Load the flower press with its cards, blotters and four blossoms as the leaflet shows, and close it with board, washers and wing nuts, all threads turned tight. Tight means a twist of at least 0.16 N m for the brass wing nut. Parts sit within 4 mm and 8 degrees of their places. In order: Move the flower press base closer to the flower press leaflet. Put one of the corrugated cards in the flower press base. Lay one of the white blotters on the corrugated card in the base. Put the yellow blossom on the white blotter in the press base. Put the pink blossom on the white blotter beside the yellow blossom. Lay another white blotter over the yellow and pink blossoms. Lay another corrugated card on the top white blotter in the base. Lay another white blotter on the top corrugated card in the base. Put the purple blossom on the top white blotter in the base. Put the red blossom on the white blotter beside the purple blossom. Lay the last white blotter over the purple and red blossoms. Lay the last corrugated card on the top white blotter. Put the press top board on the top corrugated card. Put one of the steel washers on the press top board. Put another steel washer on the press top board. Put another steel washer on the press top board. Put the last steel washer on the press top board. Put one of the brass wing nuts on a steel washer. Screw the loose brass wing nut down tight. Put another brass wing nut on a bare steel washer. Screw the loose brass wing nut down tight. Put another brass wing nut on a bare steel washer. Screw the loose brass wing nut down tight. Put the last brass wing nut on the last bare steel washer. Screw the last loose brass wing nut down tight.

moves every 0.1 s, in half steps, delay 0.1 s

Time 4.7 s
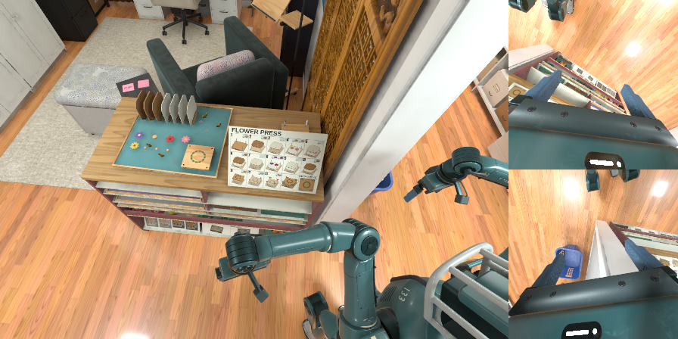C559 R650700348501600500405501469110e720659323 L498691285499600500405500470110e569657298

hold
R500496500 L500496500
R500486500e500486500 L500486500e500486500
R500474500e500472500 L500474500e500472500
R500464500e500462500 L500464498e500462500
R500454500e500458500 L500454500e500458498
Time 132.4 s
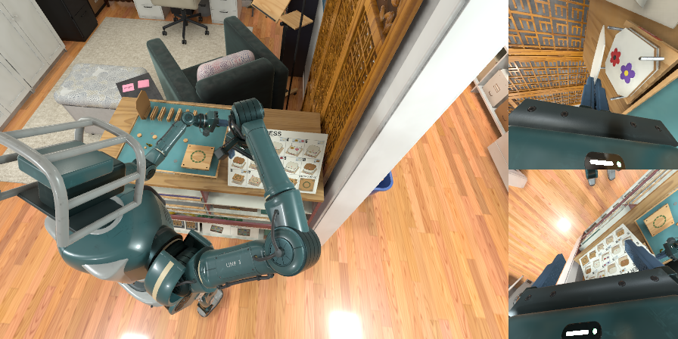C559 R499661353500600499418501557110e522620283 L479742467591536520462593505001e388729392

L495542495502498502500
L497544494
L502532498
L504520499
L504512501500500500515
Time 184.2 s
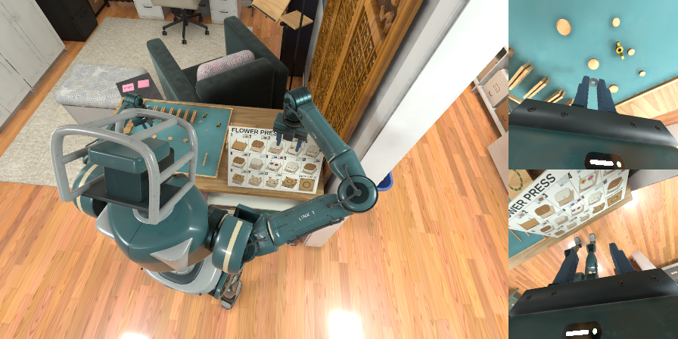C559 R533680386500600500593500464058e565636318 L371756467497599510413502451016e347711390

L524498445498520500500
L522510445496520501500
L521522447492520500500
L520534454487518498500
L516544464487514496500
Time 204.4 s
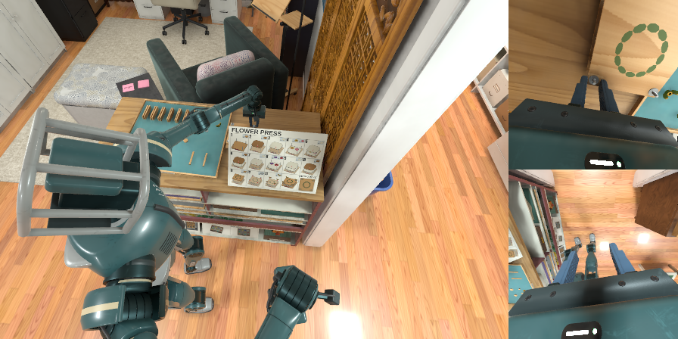C559 R523680267500600500514500401058e479636206 L506759479501600500401501513025e446702433

hold
hold
L500470500
L496440499500504500500
L479432498496518499500
L459440498489532498500
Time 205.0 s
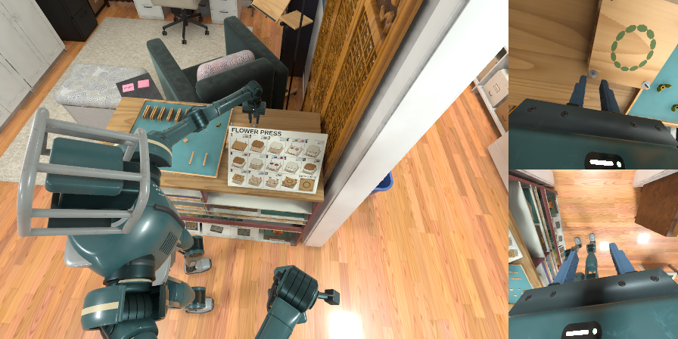C559 R523680267500600500514500401058e479636206 L504749479501600499402501519025e442700436

L435456498489538496500
L414470500491540496500
L414482500495536497500e400478529
L422490498498530498500e401458527
L430498497500526498500e414458518
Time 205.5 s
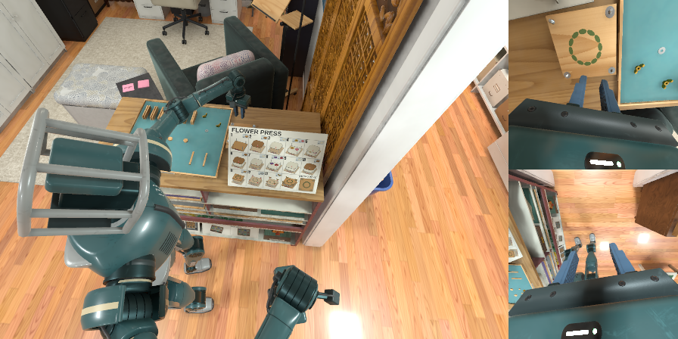C559 R523680267500600500514500401058e479636206 L483741479502600492414506550025e418695444

L436502498500524498500e428478506
L439504499500522498500e444508494
L437508502502522498500e446526486
L423518502504528499500
L409526503506536501500
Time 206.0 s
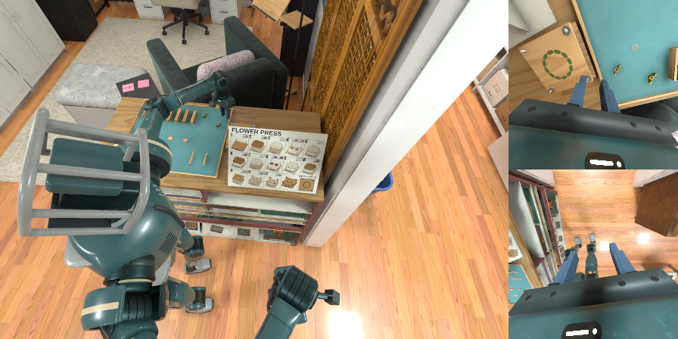C559 R523680267500600500514500401058e479636206 L465744478503600493429507570025e400697442

L407536503506542501500
L413546502506546501500
L429554503507544503500
L445558502507542503500
L466550502505536503500
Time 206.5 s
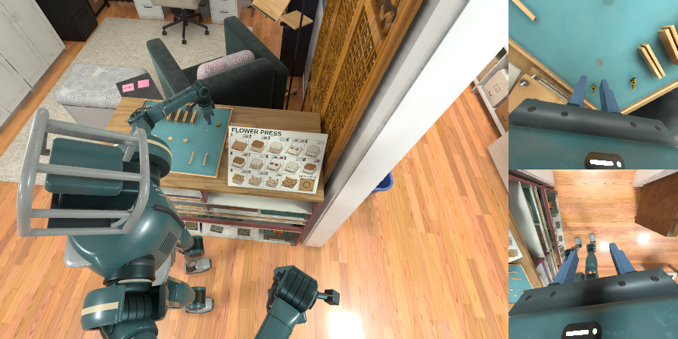C559 R523680267500600500514500401058e479636206 L443757479501600499463501593025e384705432

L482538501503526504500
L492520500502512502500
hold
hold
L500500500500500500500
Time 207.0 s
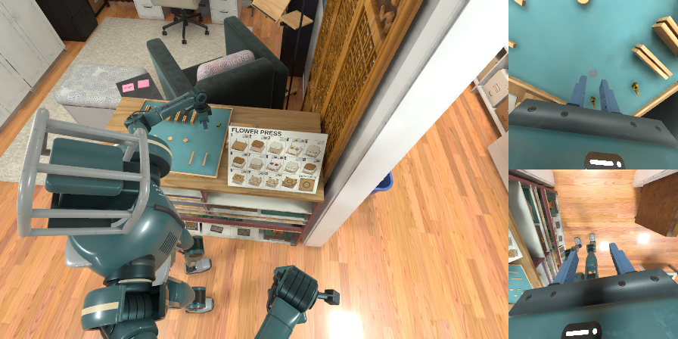C559 R523680267500600500514500401058e479636206 L441762479500600501475499597025e383706431

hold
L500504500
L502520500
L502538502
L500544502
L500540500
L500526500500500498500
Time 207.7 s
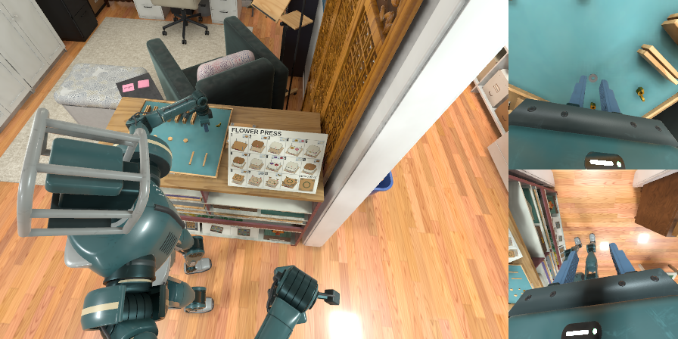C559 R523680267500600500514500401058e479636206 L441770479500600500475500597025e384708431

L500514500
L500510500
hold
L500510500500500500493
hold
